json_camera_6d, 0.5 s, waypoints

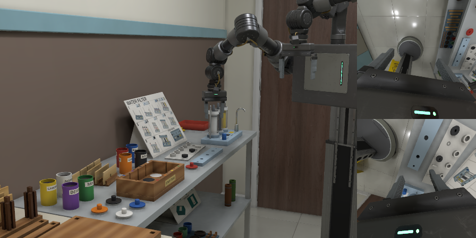R 172 -15 2094, 1 99 17, -97 5 -24, 65. L 449 -164 1647, 1 99 17, -81 -9 58, 110. Base. Camera 528, 0 -99 -17
{"right": {"position": [0.172, -0.015, 2.094], "rotation": [0.243, 0.162, -0.956, -0.970, 0.051, -0.237], "gripper": 0.065}, "left": {"position": [0.449, -0.164, 1.647], "rotation": [-0.587, 0.137, -0.798, -0.810, -0.092, 0.579], "gripper": 0.110}, "base": [0.000, 0.000, 0.000]}

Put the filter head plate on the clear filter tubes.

{"right": {"position": [0.174, -0.015, 2.091], "rotation": [0.243, 0.166, -0.956, -0.970, 0.051, -0.238], "gripper": 0.065}, "left": {"position": [0.452, -0.163, 1.644], "rotation": [-0.586, 0.138, -0.798, -0.810, -0.095, 0.579], "gripper": 0.110}, "base": [0.000, 0.000, 0.167]}
